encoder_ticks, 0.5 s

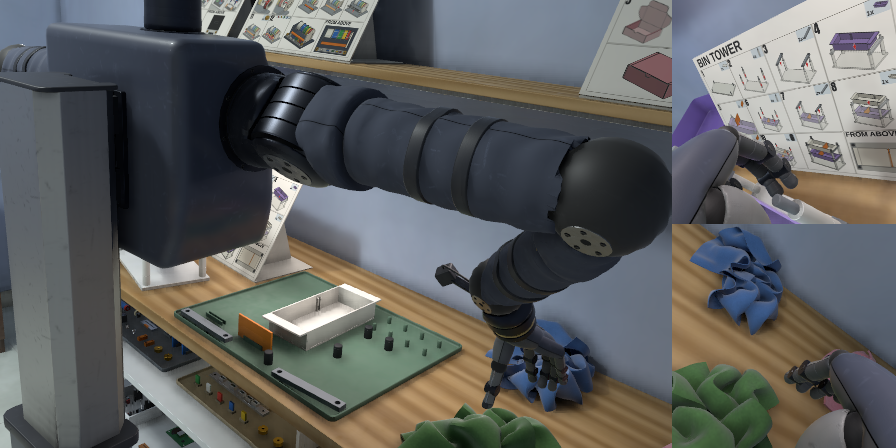R joints 51 95 -96 129 13 -42 88, 359 -403 152, 0 0 -100, 98 -19 0, 96, tips 15 -12 123, 21 106 124, 4 106 125, -13 107 122, -28 104 102. L joints 54 87 -77 117 36 -58 82, 469 464 218, 5 2 -100, -85 -52 -5, 31, tips 15 -24 124, 24 -70 125, 6 -70 125, -10 -41 65, -22 -40 59. Torso joints 830. Base. Camera -450 -694 653, 74 60 -31, 65 -76 8
2630,3127,958,3517,2196,1571,3046,96,15,-12,123,21,106,124,4,106,125,-13,107,122,-28,104,102,2668,3037,1174,3374,2452,1390,2982,31,15,-24,124,24,-70,125,6,-70,125,-10,-41,65,-22,-40,59,830,0,0,2048

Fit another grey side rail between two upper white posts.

2630,3128,957,3518,2196,1572,3047,96,15,-12,123,21,106,124,4,106,125,-13,107,122,-28,104,102,2670,2970,1205,3483,2438,1259,3010,31,15,-24,124,24,-70,125,6,-71,125,-10,-40,66,-22,-40,59,830,0,0,2048
